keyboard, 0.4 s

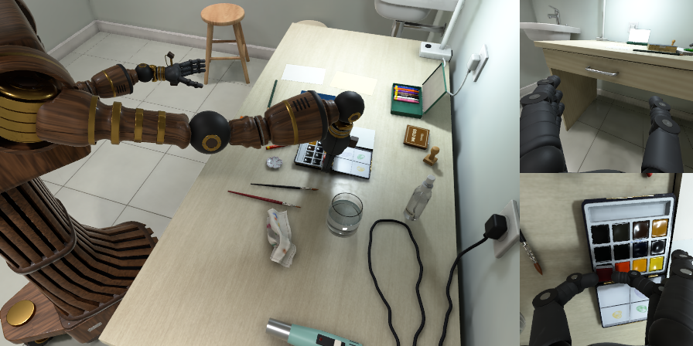R 194 752 723, -8 99 15, 30 -12 95, 16, tips 0 -20 129, 23 94 136, 0 14 131, -23 92 138. L -256 809 1288, 100 8 4, 4 1 -100, 126, tips 0 76 145, 23 -74 147, 0 -74 147, -23 -74 147. Camera 1599, -1 74 67, 100 1 0

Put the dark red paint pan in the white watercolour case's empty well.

R> a1 f2 s1 k7 l4 x15 L> a2
